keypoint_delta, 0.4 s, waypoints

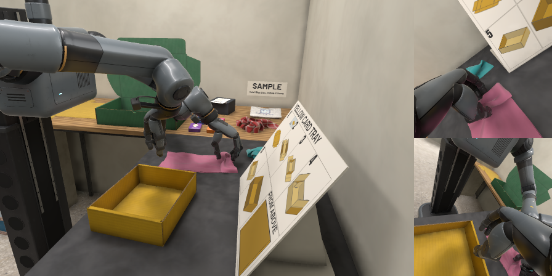R -136 297 708, 0 100 0, -47 -1 88, 35, tips 17 21 124, 26 72 125, 6 72 125, -15 73 121. L 70 404 892, 0 100 0, -100 0 6, 33, tips 16 -22 124, 26 -72 125, 6 -72 125, -15 -69 121. Base. Camera 444, 0 35 93, 100 -1 0

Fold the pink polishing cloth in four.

R499500500503500496499500504t500500500i500500500m500500500r500500500 L501496499493499502502500501t500501500i500500500m500500500r499497500 B500500500
